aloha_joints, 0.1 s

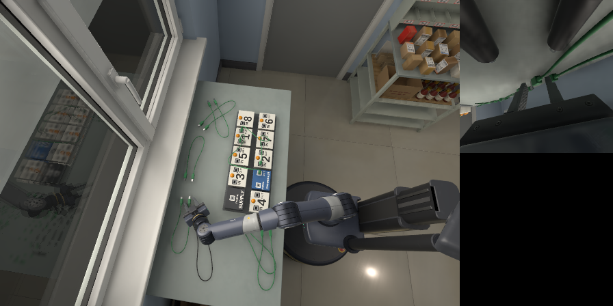R joints -19 64 35 -56 67 -94, 786 72 801, 53 -62 -58, 76 65 0, 38. Torso joints 277. Base. Camera 559 245 1935, 5 -38 -93, -99 -13 -1
[-0.333, 1.124, 0.615, -0.973, 1.168, -1.647, 0.34, 0.277, 0.000, 0.000, 0.000]

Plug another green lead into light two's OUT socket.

[-0.329, 1.130, 0.616, -0.977, 1.159, -1.640, 0.34, 0.277, 0.000, 0.000, 0.000]
